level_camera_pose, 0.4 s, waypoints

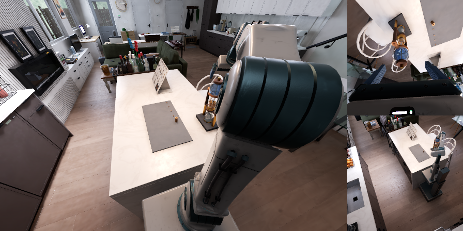R 253 250 573, 6 83 56, -100 0 10, 109. Base. Head -19 42. Camera 713, 0 67 74, 100 0 0
R563563393506583556400500510109 B500500500 E500500

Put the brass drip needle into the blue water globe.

R562562390506583556400500510109
